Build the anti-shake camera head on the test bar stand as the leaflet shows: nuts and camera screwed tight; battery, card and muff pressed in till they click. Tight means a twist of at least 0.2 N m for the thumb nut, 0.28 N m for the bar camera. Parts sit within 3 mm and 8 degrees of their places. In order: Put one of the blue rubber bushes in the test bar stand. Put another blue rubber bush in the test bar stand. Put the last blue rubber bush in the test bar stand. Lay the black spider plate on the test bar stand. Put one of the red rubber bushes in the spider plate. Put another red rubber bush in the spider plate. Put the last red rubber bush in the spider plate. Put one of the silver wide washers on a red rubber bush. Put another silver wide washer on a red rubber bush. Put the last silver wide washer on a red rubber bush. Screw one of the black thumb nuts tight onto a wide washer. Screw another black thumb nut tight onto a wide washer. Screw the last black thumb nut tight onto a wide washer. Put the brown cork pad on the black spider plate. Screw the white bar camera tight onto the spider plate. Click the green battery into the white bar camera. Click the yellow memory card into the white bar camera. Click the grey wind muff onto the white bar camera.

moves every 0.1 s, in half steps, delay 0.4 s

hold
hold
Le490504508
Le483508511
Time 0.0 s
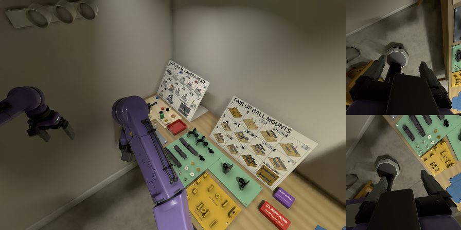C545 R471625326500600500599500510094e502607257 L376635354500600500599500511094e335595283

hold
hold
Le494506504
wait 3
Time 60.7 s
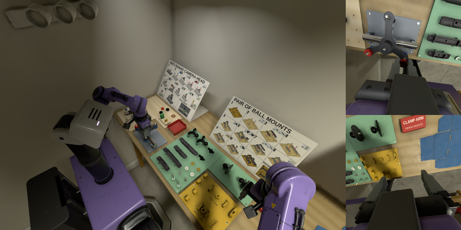C545 R565648288500600500561500421094e524629225 L458674388500600501560501420021e393641437

L500506500
L500510500
L500514500
L500514500
L500514500
L500514500
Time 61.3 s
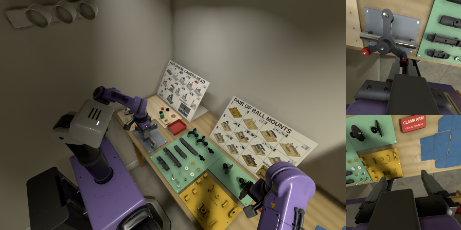C545 R565648288500600500561500421094e524629225 L458674388500600500561500421021e393641437

L500514500
L500514500
L500514500
L500514500
L500514500
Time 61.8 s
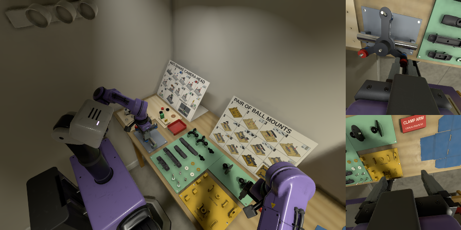C545 R565648288500600500561500421094e523629225 L458677388500600500561500420021e393642437

hold
hold
hold
L500500500500500500514
L500500500500500500510
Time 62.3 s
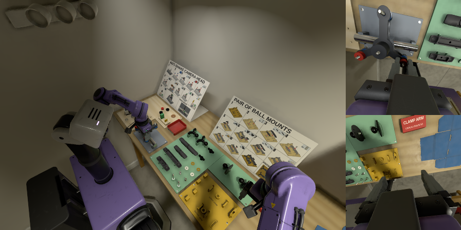C545 R565648288500600500561500421094e524629225 L458681388500600500561500421021e393644438

hold
hold
L500494500
L500470502
L502446510e498480496
L506430538500502498500e490482494
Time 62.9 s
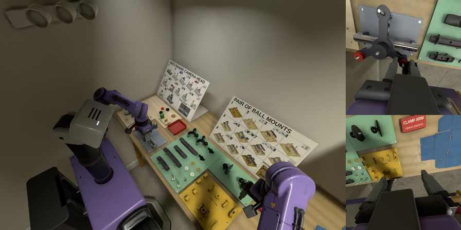C545 R565648288500600500561500421094e524629225 L458681388500600500561500421031e393644438

L515434571500506500500e482492497
L521458601500510500500e480506499
L525486617500512500500e482522503
L526510625500510500500e484532505
L526524627502510500500e490534506
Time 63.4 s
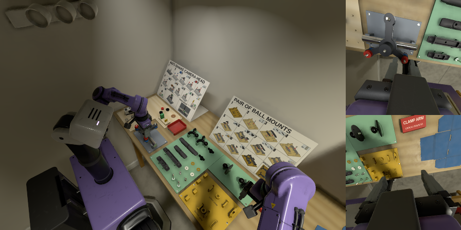C545 R565648288500600500561500421094e524629225 L458672391500600500560500420031e393641437

L526532627502510500500e496534506
L526538625502512500500e504534506
L526542623502512500500e508534506
L524546623502510500500e514536507
L524548621502510500500e518536507
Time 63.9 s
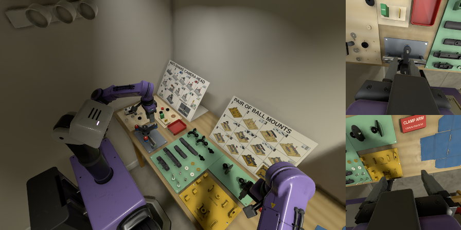C545 R565648288500600500561500421094e523630225 L464670416500600499554499416031e389645438

L524550621502510500500e526538507
L527550619502510498500
L527550619502510498500
L527550619502510498500
L523552613502510500500
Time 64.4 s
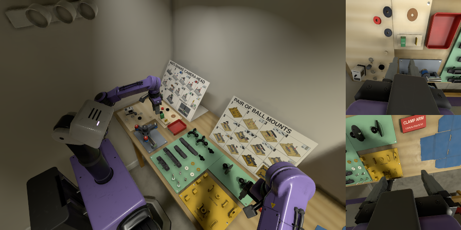C545 R565648288500600500561500421094e523630225 L470679443500600499547499412031e391652439

L518554587504508500500
L511552555
L505536524e506526498
L502518508502502498500
hold
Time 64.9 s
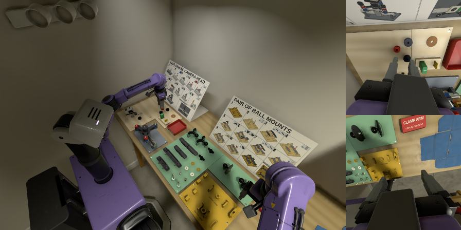C545 R565648288500600500561500421094e524629225 L475689468500600498540499408031e399659440

hold
hold
hold
hold
hold
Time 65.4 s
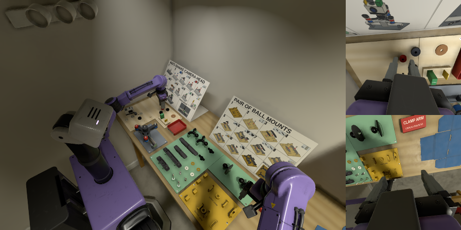C545 R565648288500600500561500421094e524629225 L476695472500600500538500408031e402663440

hold
hold
L500516500
L498530500
L498536500
L498528502
L500516500
L500508500
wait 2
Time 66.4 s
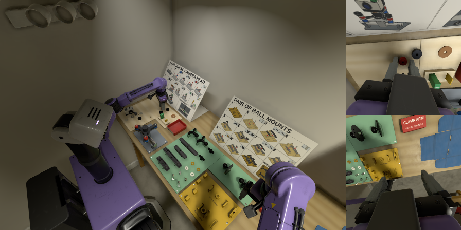C545 R565648288500600500561500421094e524629225 L476700472500600500538500408031e401664440

hold
L500500500500500502487
hold
hold
hold
L500500500500500498496
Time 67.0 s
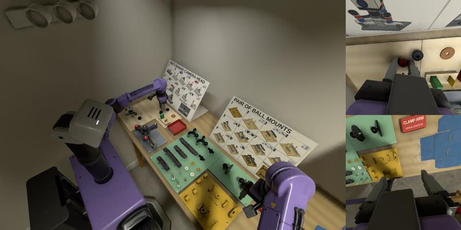C545 R565648288500600500561500421094e524629225 L476701473500600500538500408029e401665440

hold
hold
hold
L498474492500498502500
L497448478
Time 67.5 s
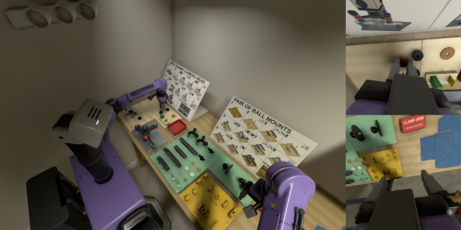C545 R565648288500600500561500421094e524629225 L476701473500600500538500408021e401665440

L495432446500492500500
L490432413500488500500e472472503
L487438389500486500500
L485444381498486502500
L486446377498484502500
L486446377498484502500
